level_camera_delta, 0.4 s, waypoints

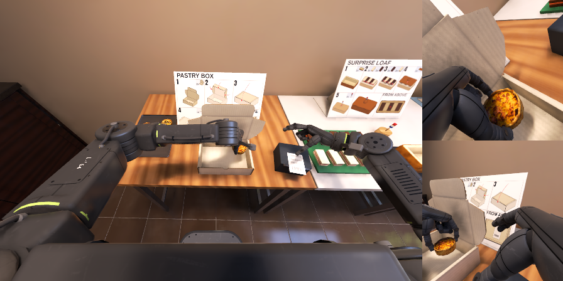R 299 416 315, -78 62 -4, -25 -26 93, 81, tips 13 -11 103, 20 89 104, 5 90 105, -8 34 56, -18 33 50. L 113 487 341, 13 99 -5, -36 0 -93, 33, tips 13 -6 104, 13 -67 105, 5 -38 53, -8 -35 47, -18 -35 43. Base. Head 0 53. Camera 585, 0 80 61, 100 0 0

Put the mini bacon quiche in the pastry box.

R500500500500500500500t500500500r500500500l500500500 L509554515500500500485t500488499i501512498m500500500r500501501l500500500 B500500500
